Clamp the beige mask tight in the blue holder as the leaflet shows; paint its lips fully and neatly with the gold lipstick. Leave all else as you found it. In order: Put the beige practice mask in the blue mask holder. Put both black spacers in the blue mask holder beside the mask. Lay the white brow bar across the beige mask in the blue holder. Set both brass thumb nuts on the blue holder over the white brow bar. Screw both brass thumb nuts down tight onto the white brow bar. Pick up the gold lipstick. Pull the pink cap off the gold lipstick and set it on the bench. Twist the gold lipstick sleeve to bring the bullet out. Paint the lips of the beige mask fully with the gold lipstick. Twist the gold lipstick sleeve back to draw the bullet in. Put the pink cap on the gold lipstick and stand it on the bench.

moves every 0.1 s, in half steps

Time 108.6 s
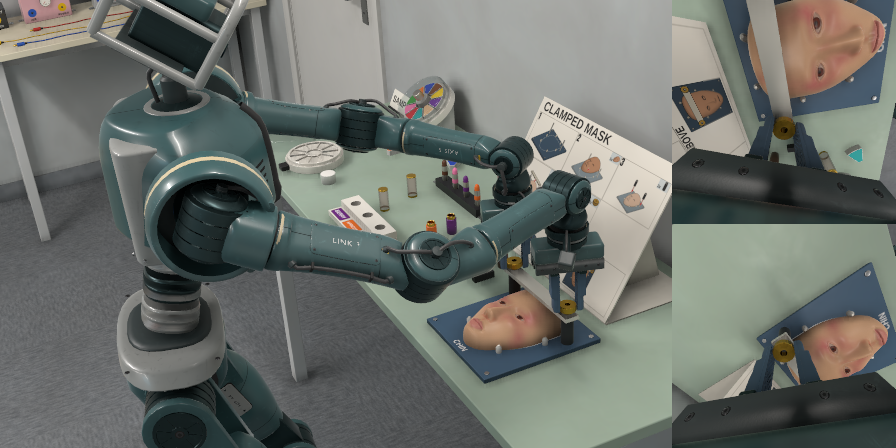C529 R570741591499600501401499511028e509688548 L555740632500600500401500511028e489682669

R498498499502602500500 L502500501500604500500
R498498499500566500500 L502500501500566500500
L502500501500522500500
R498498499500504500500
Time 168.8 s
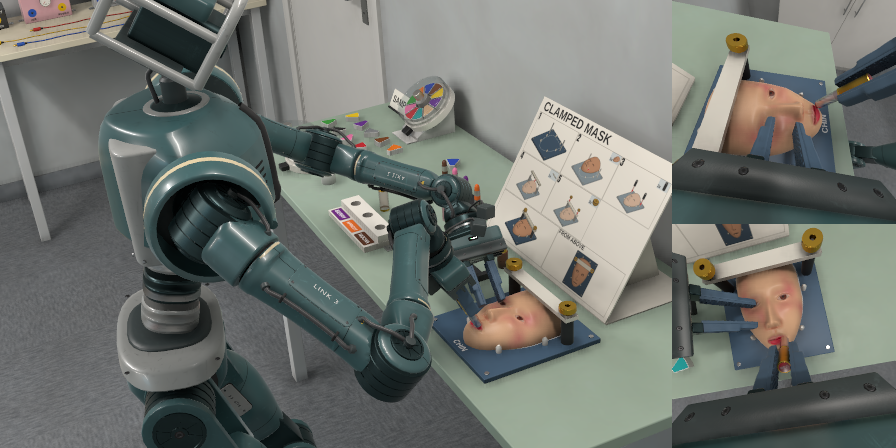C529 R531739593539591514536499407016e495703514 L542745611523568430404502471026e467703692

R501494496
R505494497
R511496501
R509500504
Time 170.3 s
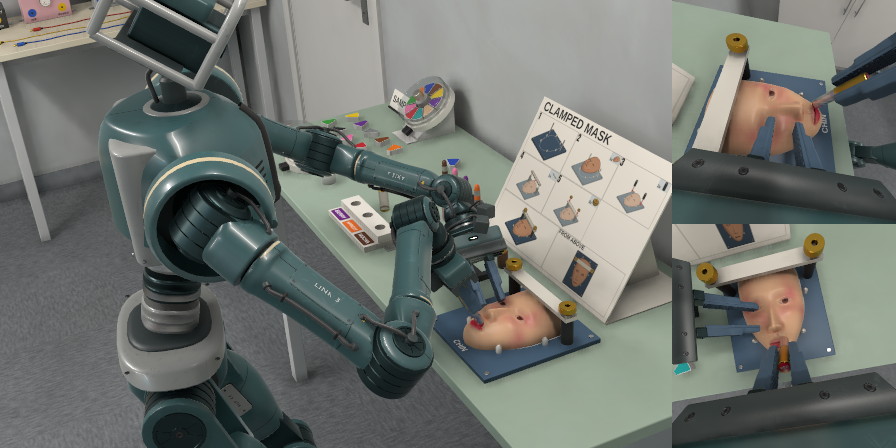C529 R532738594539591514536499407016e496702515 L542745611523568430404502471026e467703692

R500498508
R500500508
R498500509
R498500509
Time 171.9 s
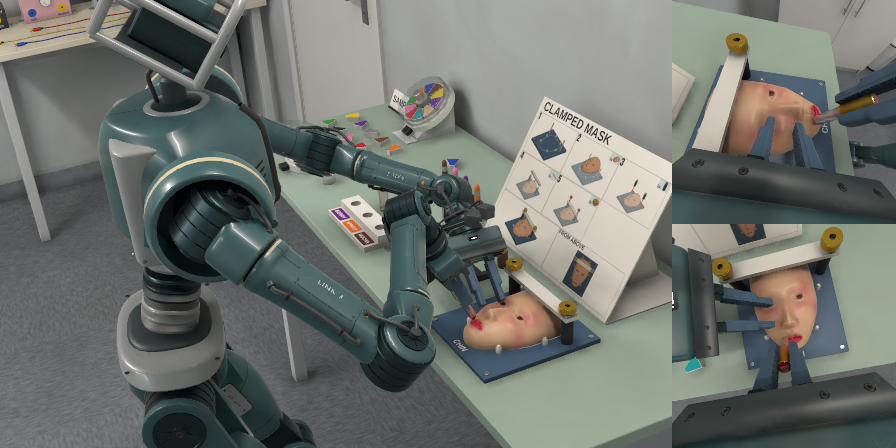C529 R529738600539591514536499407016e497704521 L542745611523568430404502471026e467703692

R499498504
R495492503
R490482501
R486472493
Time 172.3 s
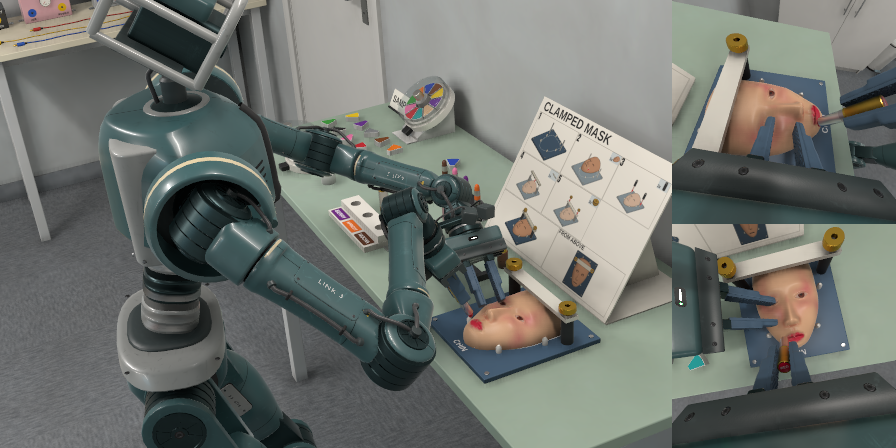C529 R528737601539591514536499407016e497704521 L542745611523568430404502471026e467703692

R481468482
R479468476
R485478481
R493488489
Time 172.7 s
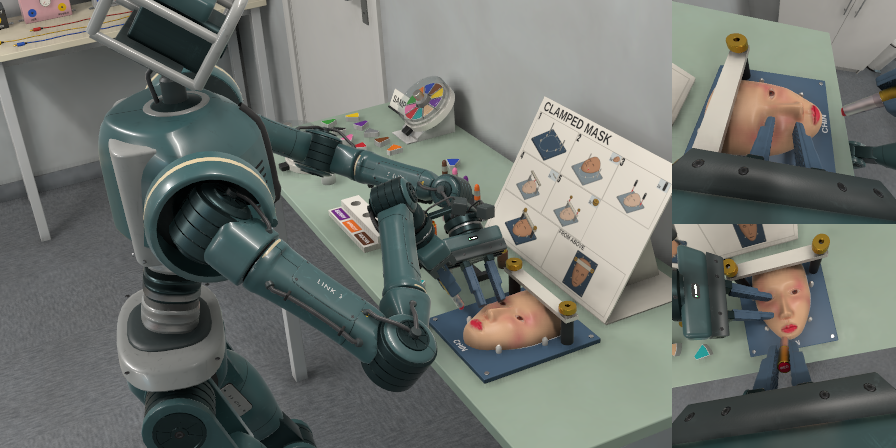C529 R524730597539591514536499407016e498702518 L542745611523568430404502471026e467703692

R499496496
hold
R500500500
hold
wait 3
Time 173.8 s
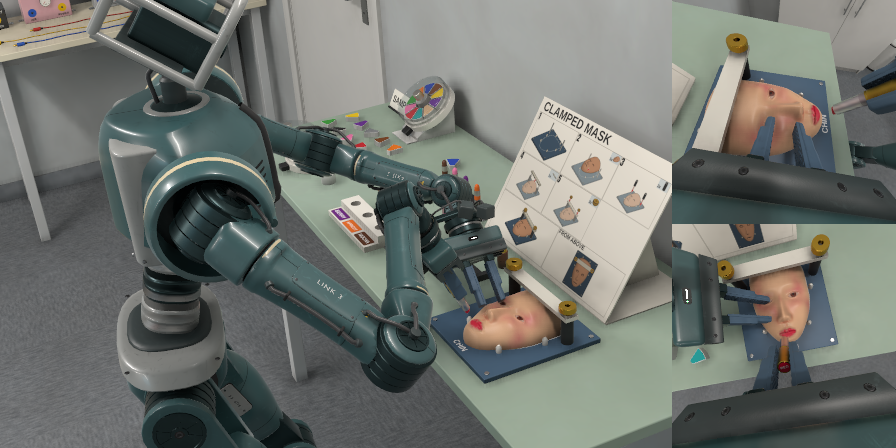C529 R527733597539591514536498407016e497702518 L542745611523568430404502471026e467703692

R519524503
R511518503
R506514500
R504510501
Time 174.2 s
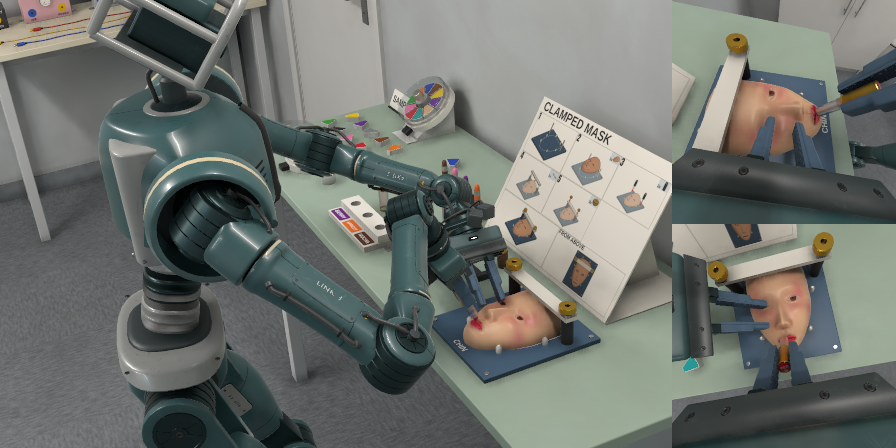C529 R530737597539591514536499407016e497703518 L542745611523568430404502471026e467703692

R502506501
R502504501
hold
hold
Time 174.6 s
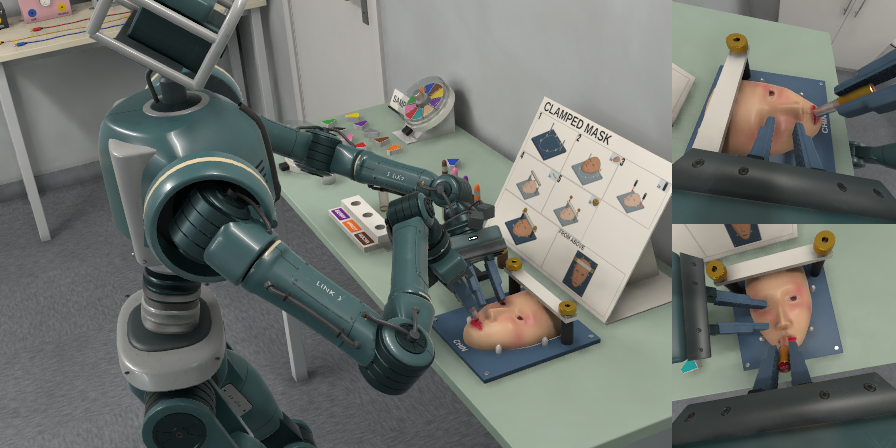C529 R530738597539591514536499407016e497703518 L542745611523568430404502471026e467703692

hold
hold
R502502500
R502504500
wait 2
R500504502
R500504506
R498504509
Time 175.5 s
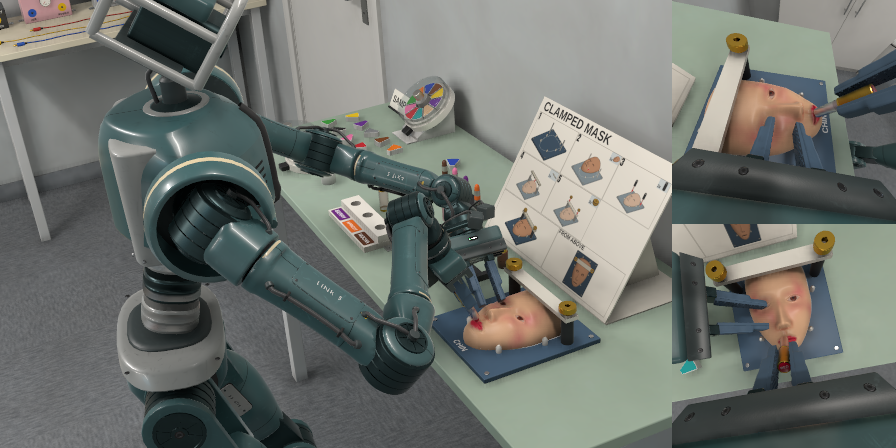C529 R530738598539591513536498407016e497703519 L542745611523568430404502470026e467703692

R497504511
R497506511
R497506511
R497506511
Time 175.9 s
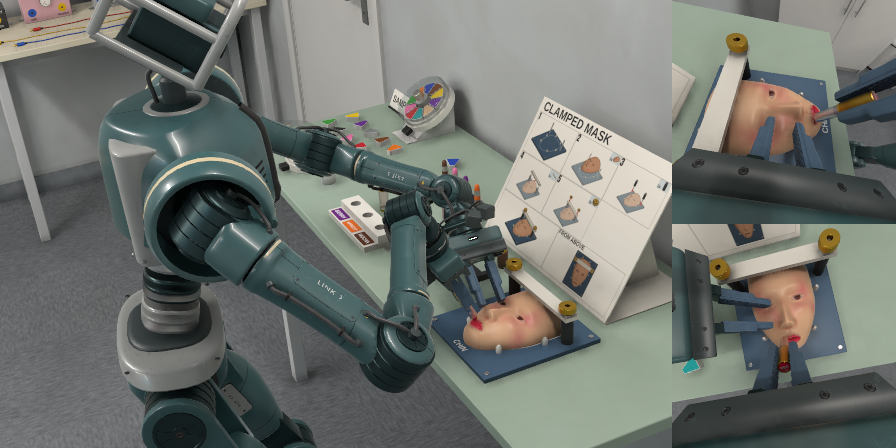C529 R530738599539591513536498407016e497704520 L542745611523568430404502470026e467703692

R498506507
R498506507
hold
R497500505
R495496505
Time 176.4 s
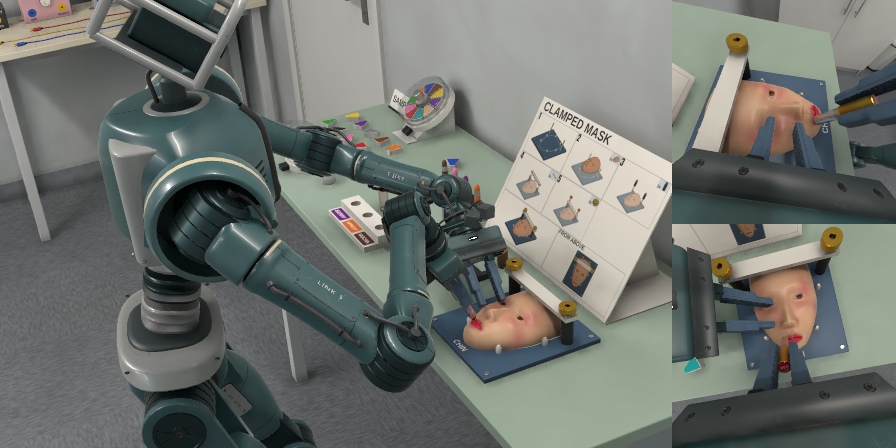C529 R529739600539591513536498407016e497704521 L542745611523568430404502471026e467703692

R492496500
R492500494
R499504494
R503506497
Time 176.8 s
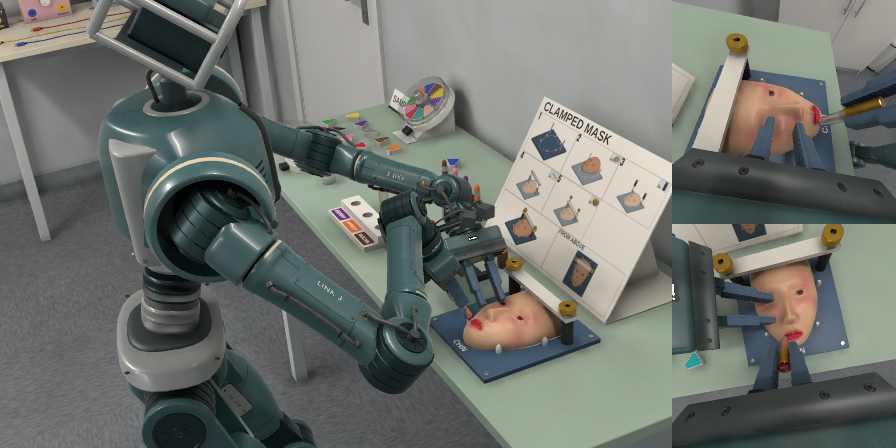C529 R528739600539591514536499407016e497704520 L542745611523568430404502471026e467703692

R506506499
hold
hold
R503502497
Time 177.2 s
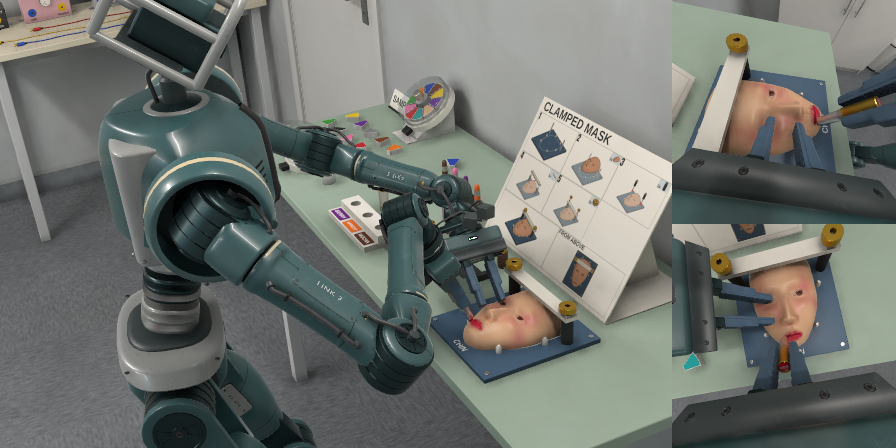C529 R528739600539591514536499407016e496704520 L542745611523568430404502471026e467703692

R503502495
R504500491
R505500486
R505502486
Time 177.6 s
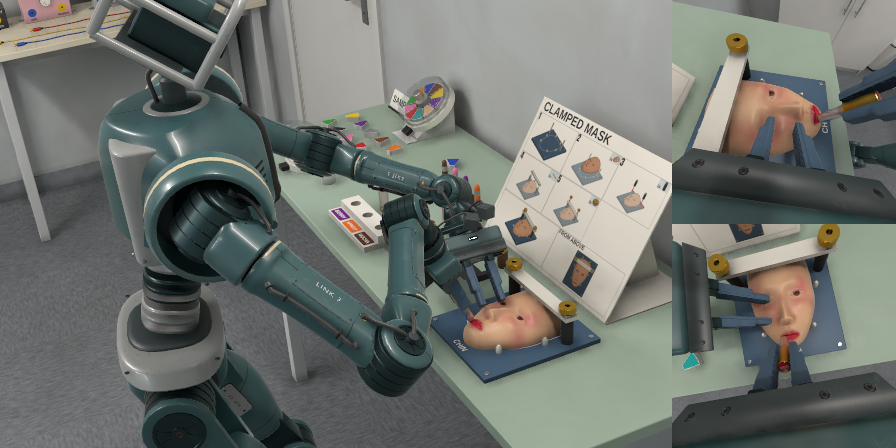C529 R528739598538591515537499407016e496704518 L542745611523568430404502470026e467703692

R507504486
R508504483
R511504485
R509504487
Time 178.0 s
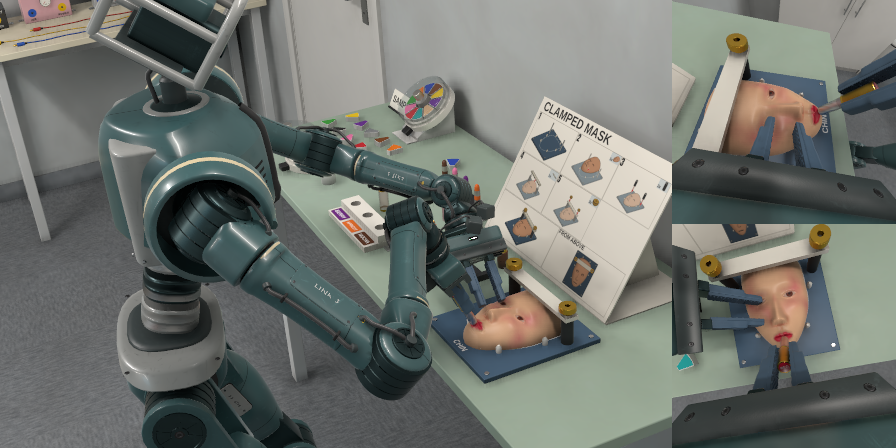C529 R529739595538591514536499407016e496703516 L542745611523568430404502470027e467703692

R510504489
R508504492
R509504494
R507504496
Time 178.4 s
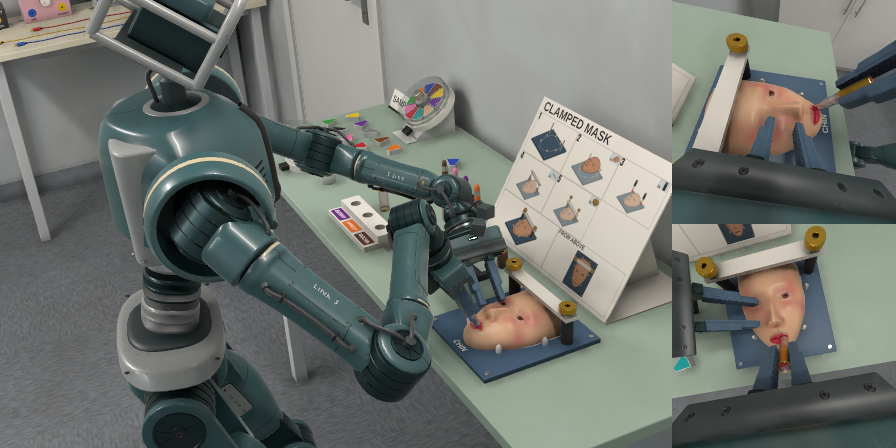C529 R530739594538591514537499407016e495703514 L542745611523568430404502470027e467703692

R507502494
R505500495
R501496496
R506494499
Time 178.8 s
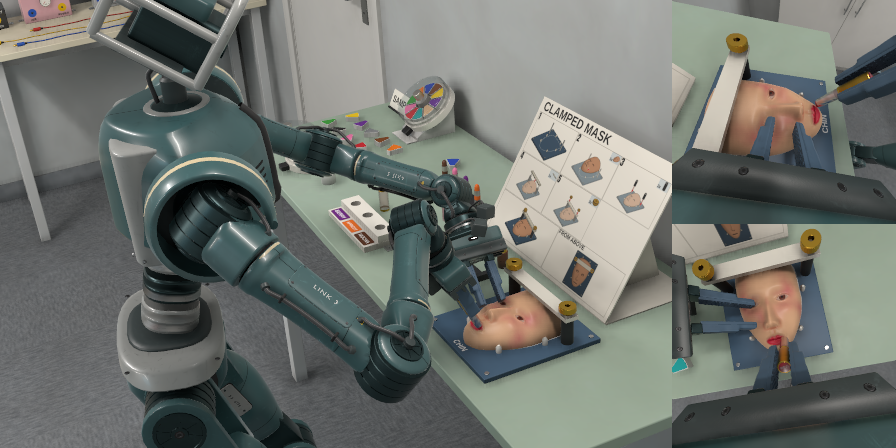C529 R531738592539591514536499407016e495703513 L542745611523568430404502471026e467703692

R511494501
R509500504
R503504505
R499506504
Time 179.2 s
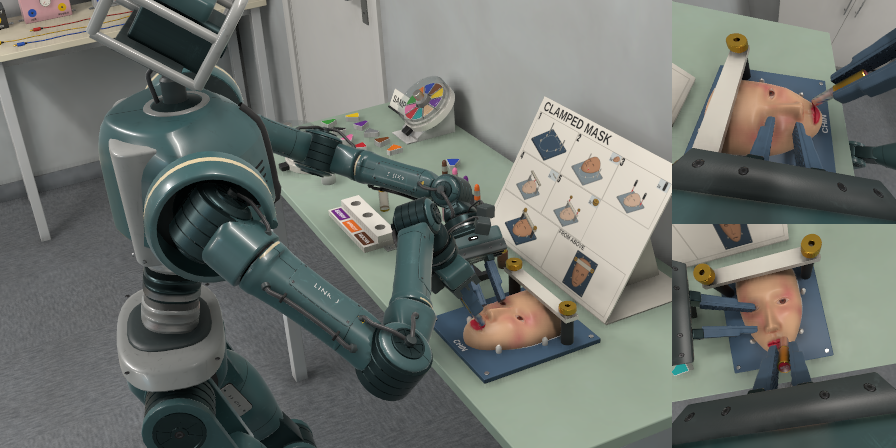C529 R532738593539591514536499407016e496702514 L542745611523568430404502471026e467703692

hold
R500504502
hold
hold
R501502504
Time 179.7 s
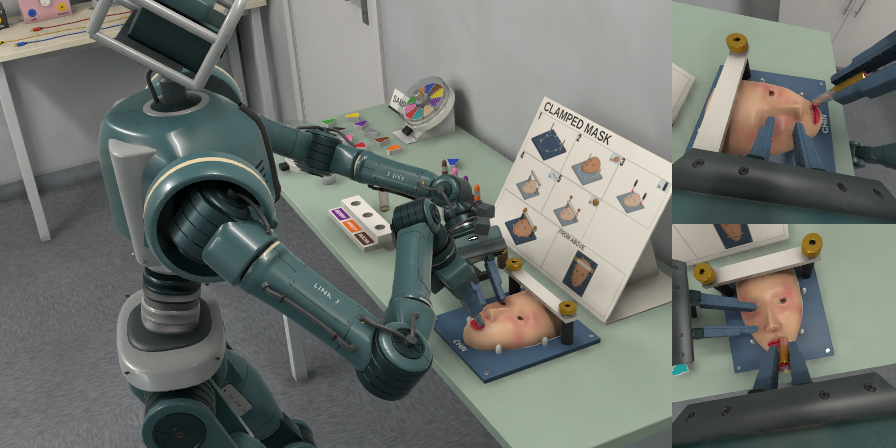C529 R532739593539591513536498407016e496702515 L542745611523568430404502470026e467703692

R500500506
R500498508
R502498510
R502498510
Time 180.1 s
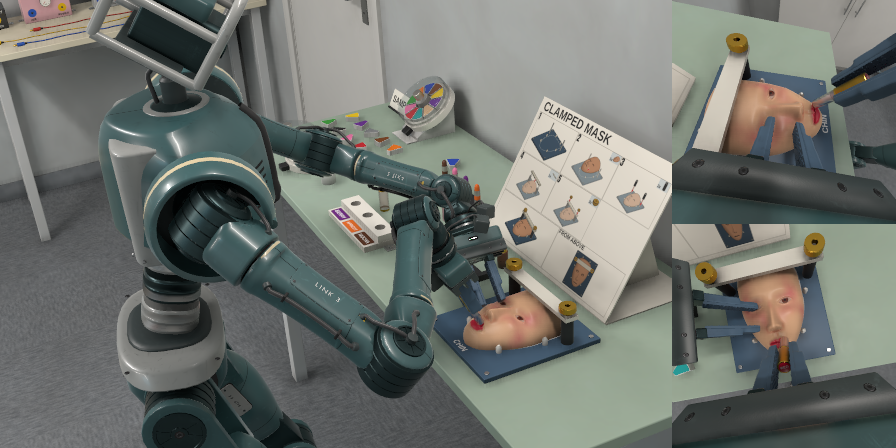C529 R532738594538592513536498407016e496702516 L542745611523568430404502470026e467703692

R501498512
R499498513
R499500511
R498502509
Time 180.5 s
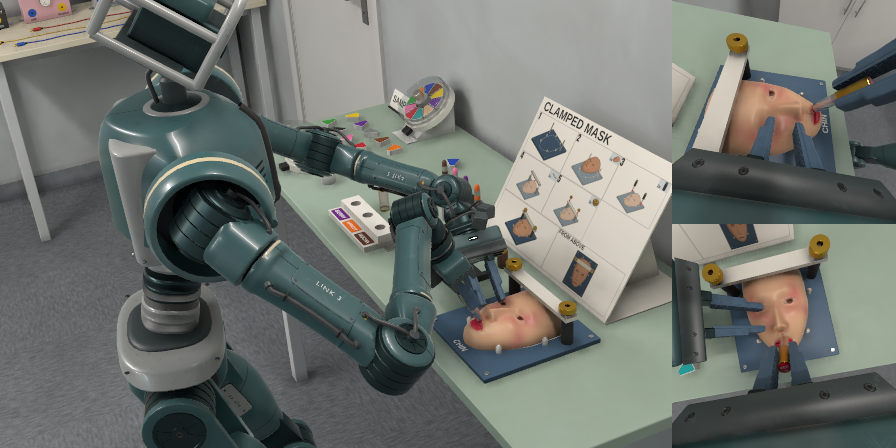C529 R532738596539591513536498407016e497703518 L542745611523568430404502470026e467703692

R498502509
R498504509
R498504509
R499504511
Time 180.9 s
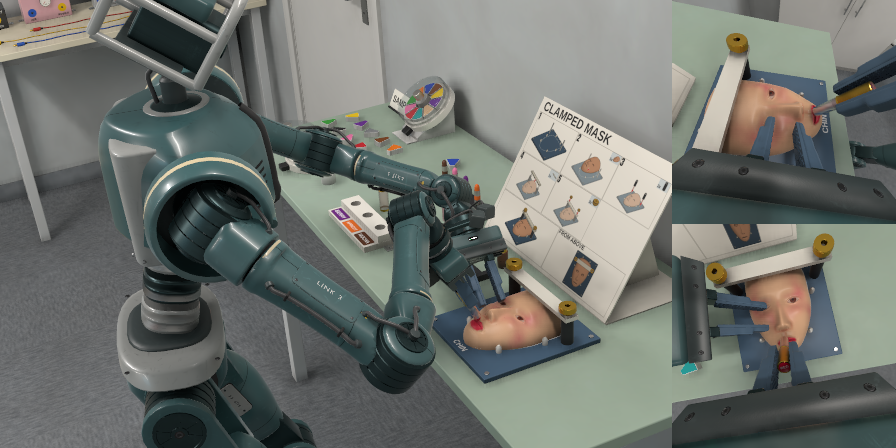C529 R531738597539591513536498407016e497703519 L542745611523568430404502470026e467703692

R498504509
R496506509
R496506509
R496506507
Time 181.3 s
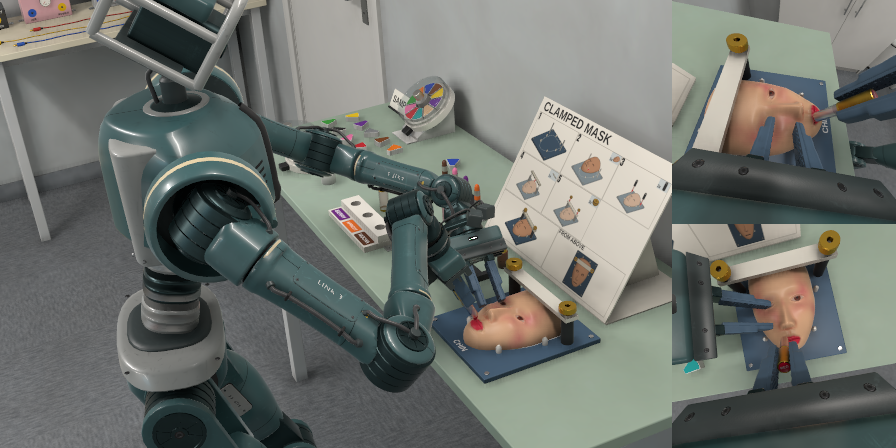C529 R530738599539591513536498407016e497704520 L542745611523568430404502470026e467703692

R497508505
R497506505
R499506504
R497500505
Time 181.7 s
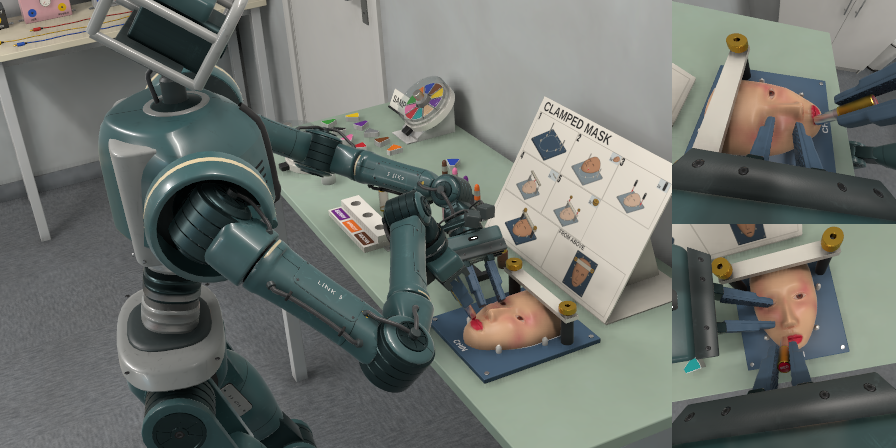C529 R529739600539591513536498407016e497704521 L542745611523568430404502470026e467703692

R495494505
R490482501
R486470493
R481466482
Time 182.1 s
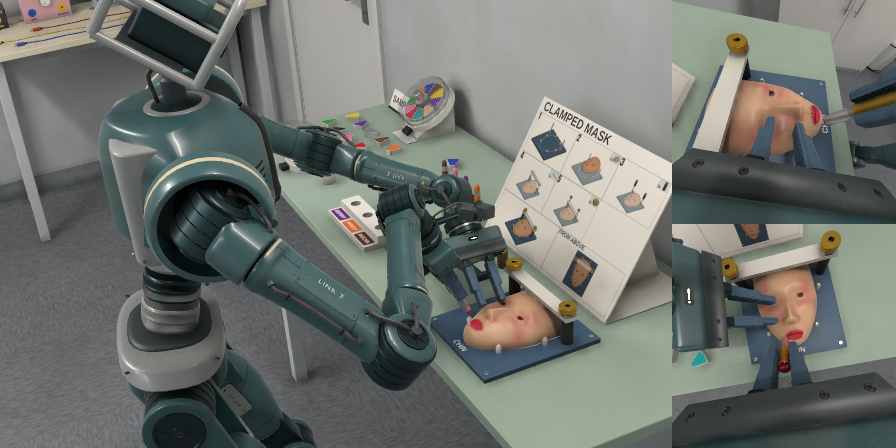C529 R527735600539591514536499407016e497703521 L542745611523568430404502471026e467703692

R479468476
R485478481
R493488489
R497496497
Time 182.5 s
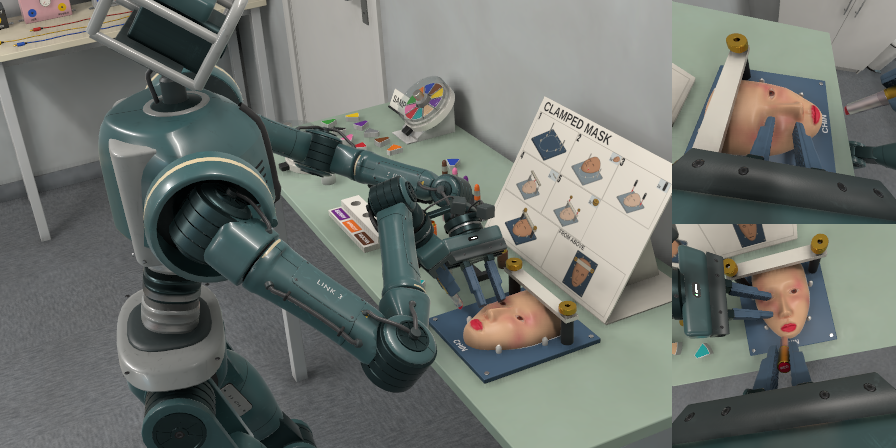C529 R523730596539591514536499407016e497702518 L542745611523568430404502471026e467703692

hold
hold
R502500500
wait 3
R517512494
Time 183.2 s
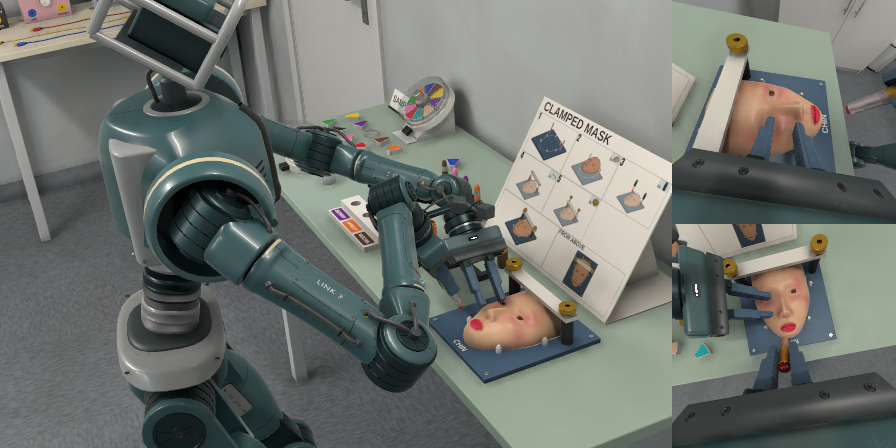C529 R524730596539591514536499407016e498702518 L542745611523568430404502471026e467703692

R532522490
R538526486
R534524489
R525524494
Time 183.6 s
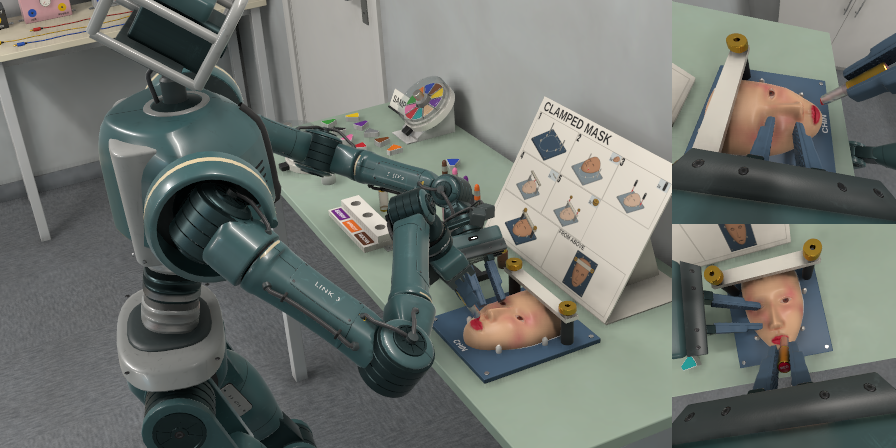C529 R531735594539591514536499407016e496702515 L542745611523568430404502471026e467703692

R516522498
R506516500
R501510504
R499506504
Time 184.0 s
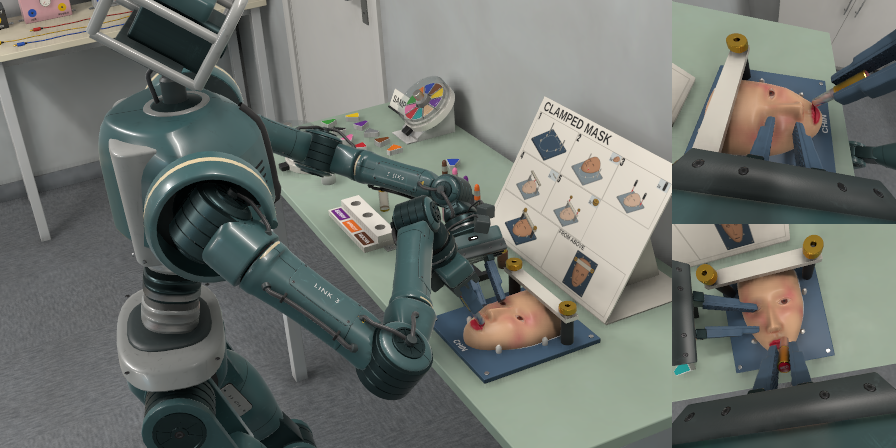C529 R532738594539591514536499407016e496703515 L542745611523568430404502471026e467703692

R500504502
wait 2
R501502504
R502500508
R501500510
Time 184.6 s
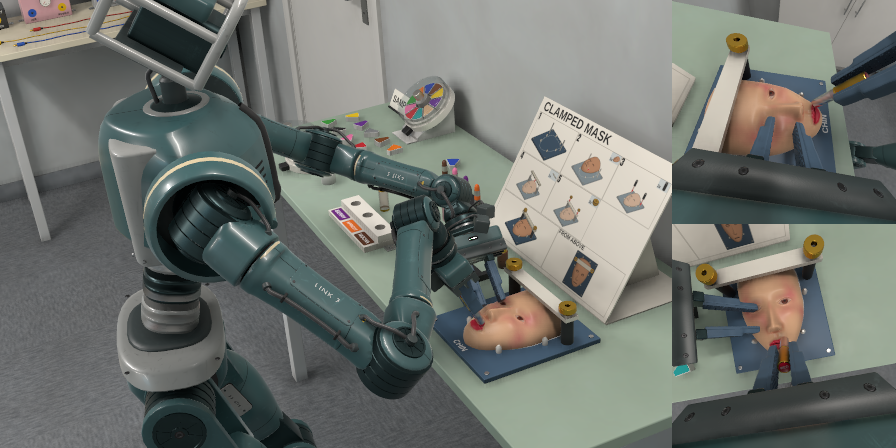C529 R532738594539591513536498407016e496703516 L542745611523568430404502470026e467703692

R499498513
R499498513
R499500511
R499502511
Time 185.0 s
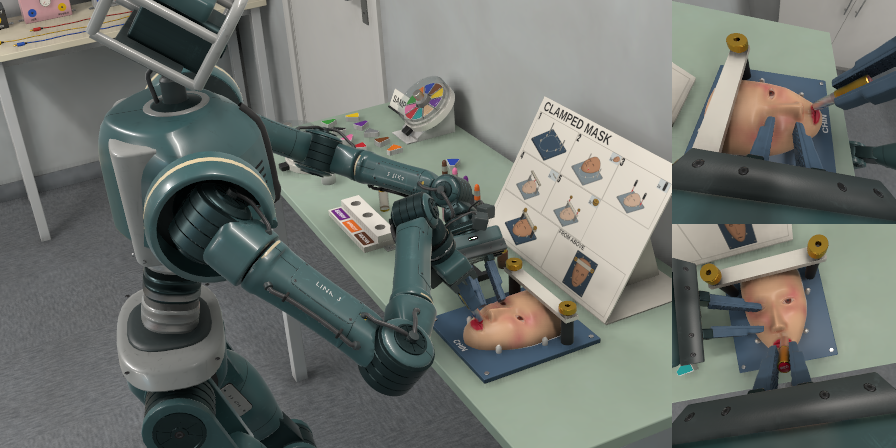C529 R532738596539591513536498407016e497703517 L542745611523568430404502470026e467703692

R497502511
R499502511
R499502511
R499502511
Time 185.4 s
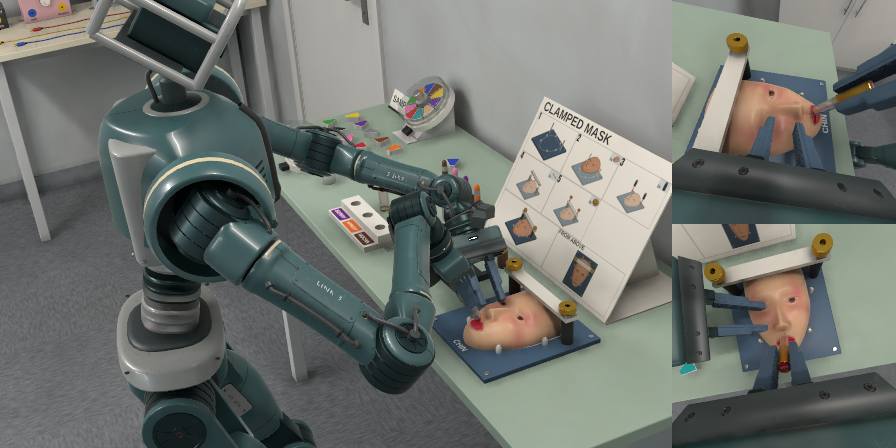C529 R531738597538591513536498407016e497703519 L542745611523568430405502470027e467703692

R499504511
R498504509
R496506509
R496506507
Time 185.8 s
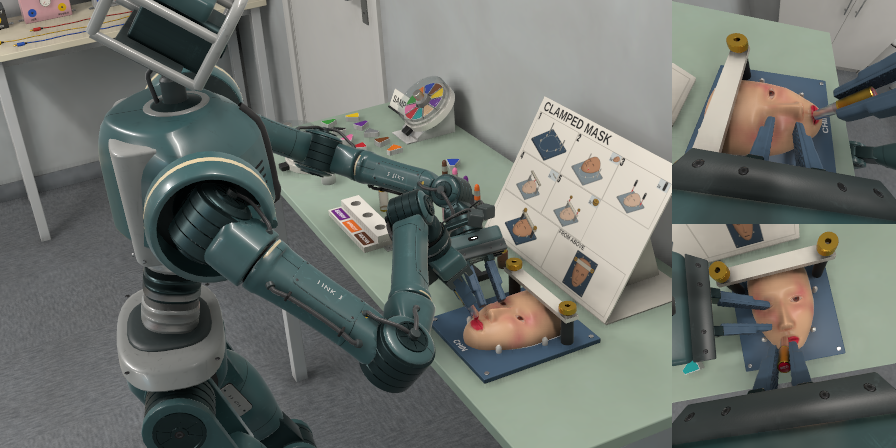C529 R530738599539591513536498407016e497704520 L542745611523568430404502470026e467703692

R496506507
R498506507
R499506504
R500504502
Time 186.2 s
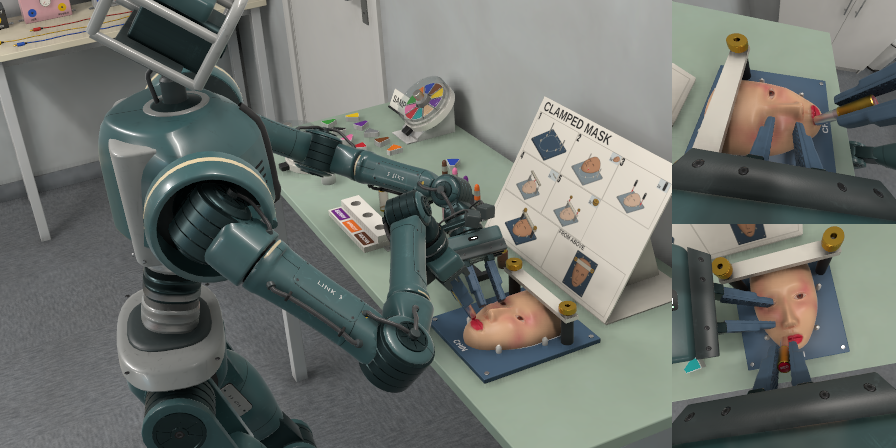C529 R529739600539591513536498407016e497704521 L542745611523568430404502470027e467703692

hold
R499498504
R497492505
R492480500
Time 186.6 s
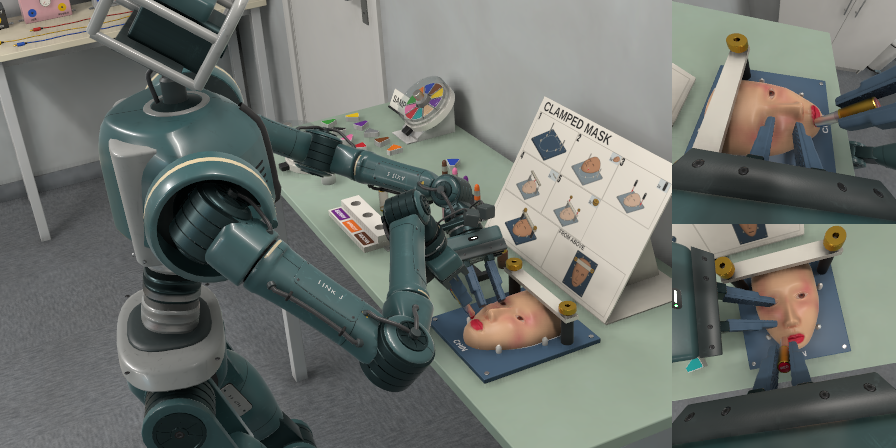C529 R529738601539591514536499407016e497704522 L542745611523568430404502470026e467703692

R485472491
R480468480
R477468475
R483476482
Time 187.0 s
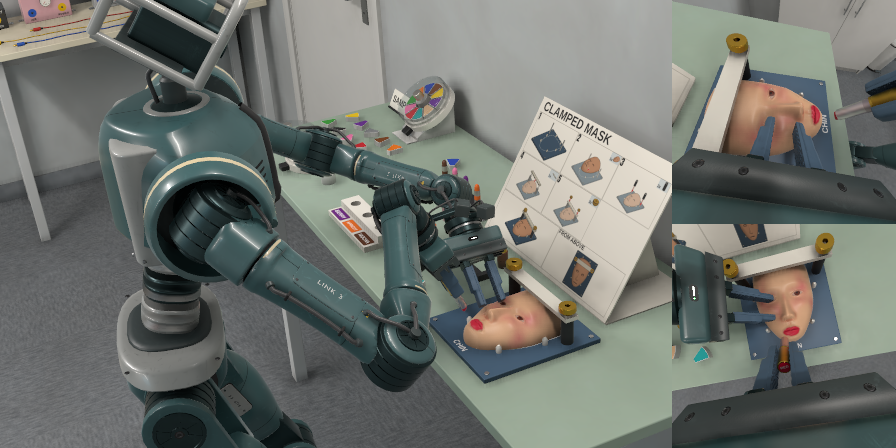C529 R525731598539591514536499407016e497703519 L542745611523568430404502471026e467703692

R493488489
hold
hold
R500500500
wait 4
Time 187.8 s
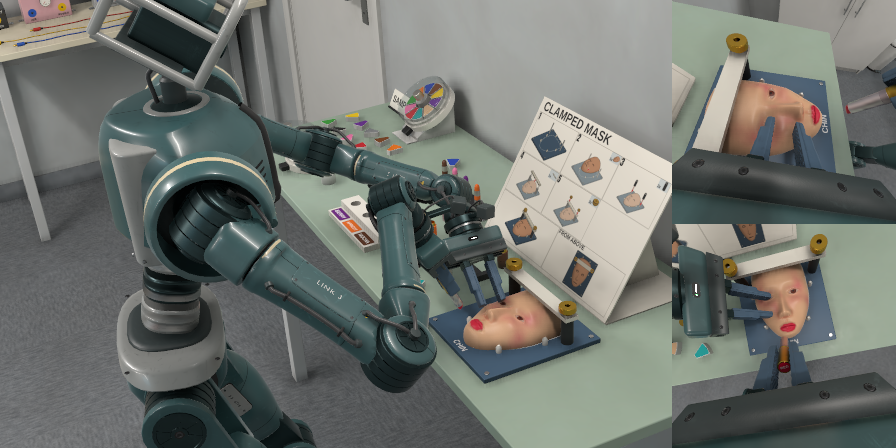C529 R523730596539591514536498407016e497702518 L542745611523568430404502471026e467703692

R511514510
R520526520
R521530524
R520526520
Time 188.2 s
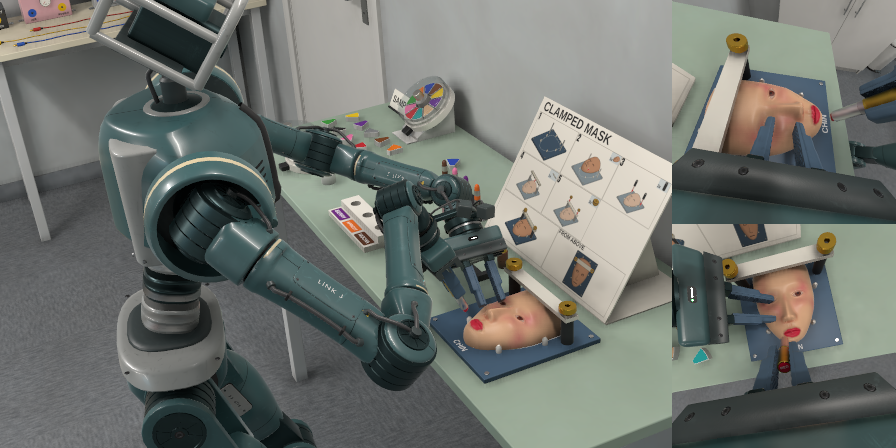C529 R526734599539591513536498407016e498703521 L542745611523568430404502471026e467703692

R518524512
R511520503
R508514498
R505510497
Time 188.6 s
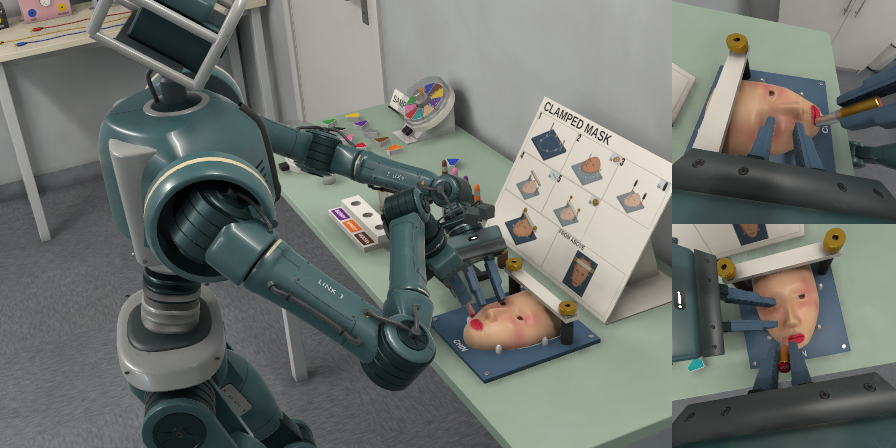C529 R529738601539591514536499407016e497704522 L542745611523568430404502471026e467703692

R503506497
R501504498
hold
hold
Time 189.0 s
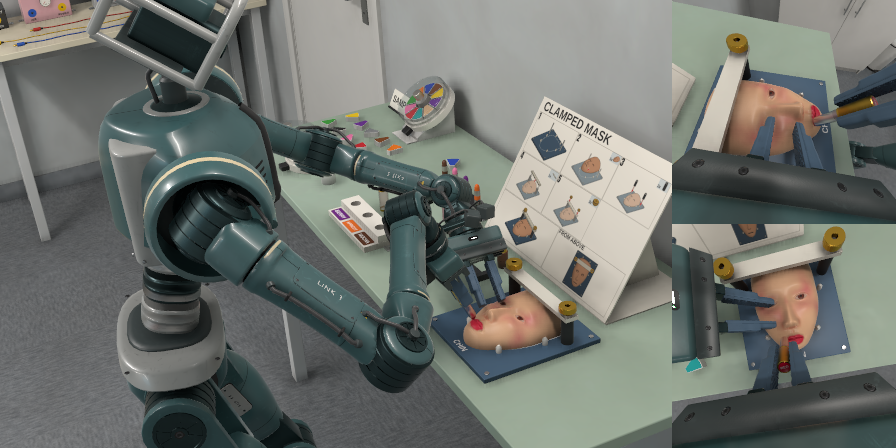C529 R529739600539591514536499407016e497704521 L542745611523568430404502471026e467703692

R503500497
R505500497
R509498494
R511498493
